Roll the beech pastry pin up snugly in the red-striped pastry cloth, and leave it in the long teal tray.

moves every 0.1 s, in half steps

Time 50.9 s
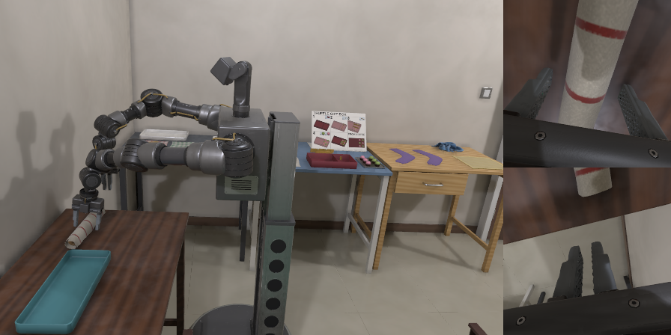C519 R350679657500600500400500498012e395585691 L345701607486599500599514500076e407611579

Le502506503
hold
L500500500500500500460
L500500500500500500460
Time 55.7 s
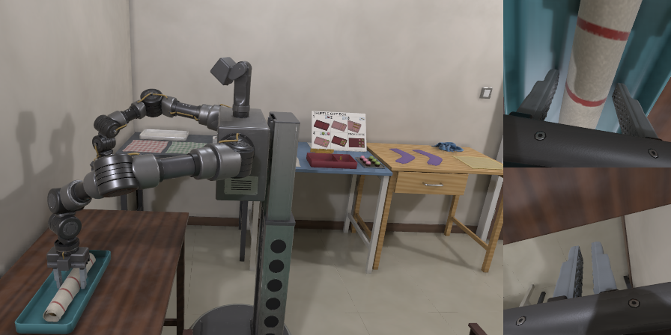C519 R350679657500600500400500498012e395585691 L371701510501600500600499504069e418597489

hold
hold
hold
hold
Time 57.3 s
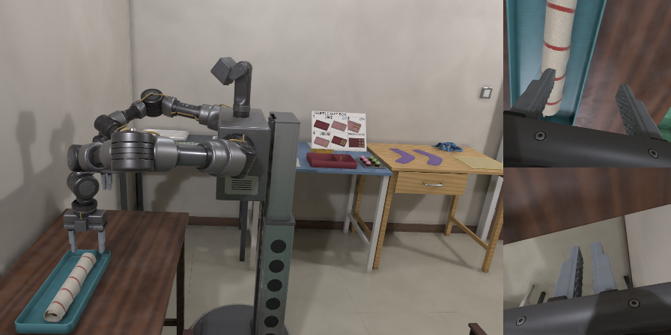C519 R350679657500600500400500498012e395585691 L386668510500600500600500504070e432576477

hold
hold
hold
L501500502
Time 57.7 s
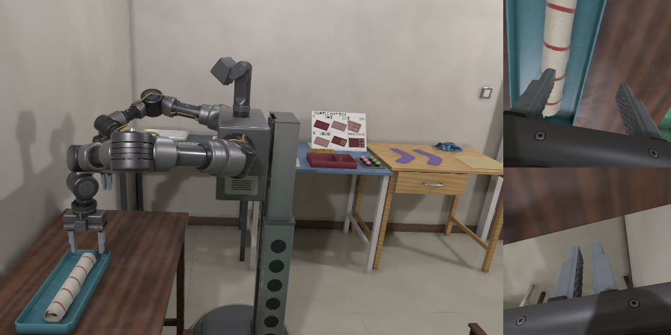C519 R351679657500600500400500498012e395585691 L386668510500600500600500504070e432576477

hold
L501500502
hold
hold
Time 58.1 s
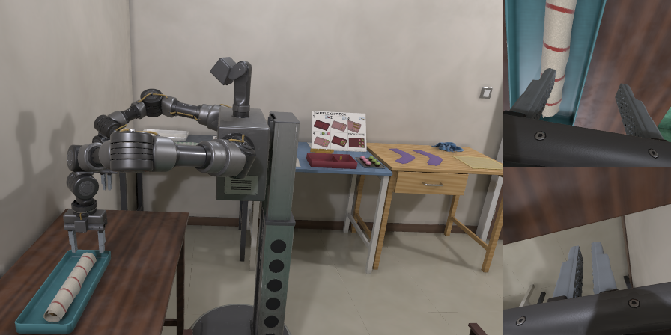C519 R350679657500600500400500498012e395585691 L386668510500600500600500504070e432576477

hold
hold
hold
hold
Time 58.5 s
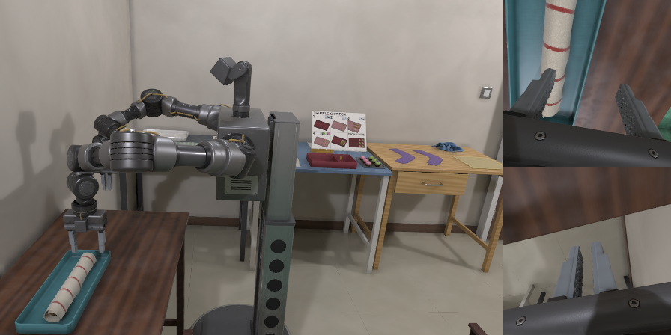C519 R350679657500600500400500498012e395585691 L386668510500600500600500504070e432576477

hold
hold
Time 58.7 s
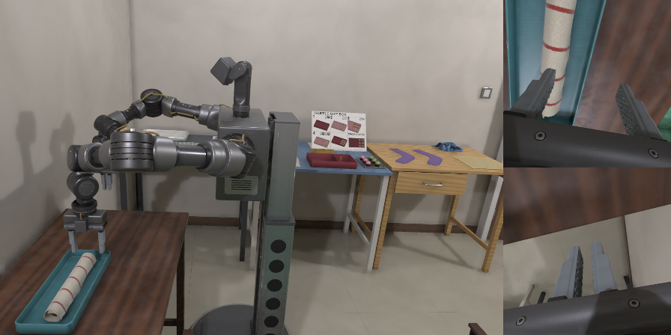C519 R350679657500600500400500498012e395585691 L386668510500600500600500504070e432576477

hold
hold
R500500500
done
